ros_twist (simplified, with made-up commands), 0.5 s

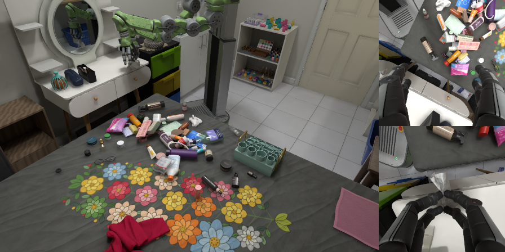R 612 -102 345, 1 0 -100, 92 39 1, 0, tips 17 -3 146, 18 11 146, -18 10 146, -18 -5 146. L 677 197 482, -15 9 -98, 50 86 0, 126, tips 18 74 147, 18 -74 147, -18 -74 147, -18 74 147. Base. Camera 938 1809 1163, -32 -72 -62, -93 38 3

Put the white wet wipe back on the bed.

right_twist: {linear: {x: -0.137, y: 0.126, z: -0.126}, angular: {x: -0.01, y: 0.01, z: 0.29}}
right_gripper: {position: 0.000}
right_thumb: {thumb_x: 0.000, thumb_y: 0.000, thumb_z: 0.000}
right_index: {index_x: 0.000, index_y: 0.000, index_z: 0.000}
right_middle: {middle_x: 0.000, middle_y: 0.000, middle_z: 0.000}
right_ring: {ring_x: 0.000, ring_y: 0.000, ring_z: 0.000}
left_twist: {linear: {x: -0.001, y: 0.001, z: 0.000}, angular: {x: 0.00, y: 0.00, z: 0.00}}
left_gripper: {position: 0.126}
left_thumb: {thumb_x: 0.000, thumb_y: 0.000, thumb_z: 0.000}
left_index: {index_x: 0.000, index_y: 0.000, index_z: 0.000}
left_middle: {middle_x: 0.000, middle_y: 0.000, middle_z: 0.000}
left_ring: {ring_x: 0.000, ring_y: 0.000, ring_z: 0.000}
cmd_vel: {linear: {x: 0.000, y: 0.000}, angular: {z: 0.000}}
